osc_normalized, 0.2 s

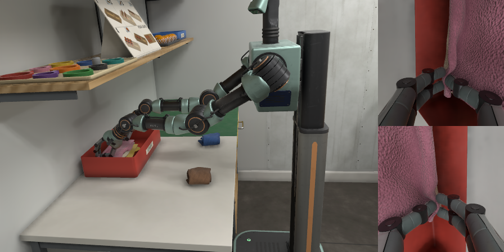R 819 -117 85, 75 10 -65, 66 0 76, 0, tips 0 -16 144, 12 0 146, -12 0 145. L 820 84 86, 75 -11 -65, -66 0 -76, 0, tips 0 14 144, 12 -1 147, -12 -1 146. Base. Camera 174 1293 630, 17 -93 -32, -99 -15 -7

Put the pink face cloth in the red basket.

[0.003, -0.002, 0.009, 0.000, 0.000, 0.000, 1.00, 0.000, -0.023, 0.018, 0.000, 0.028, 0.014, 0.000, 0.030, 0.016, 0.003, 0.002, 0.006, 0.000, 0.000, 0.000, 1.00, 0.000, 0.020, 0.015, 0.000, -0.024, 0.015, 0.000, -0.028, 0.013, 0.000, 0.000, 0.000]
